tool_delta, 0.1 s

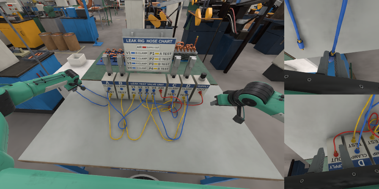R 410 445 368, 3 86 50, -100 0 6, 34. L -561 586 636, -43 86 29, -57 0 -82, 14. Base. Camera 1459, 0 71 70, 100 0 0

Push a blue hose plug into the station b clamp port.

R500500500 L525530470506501509486
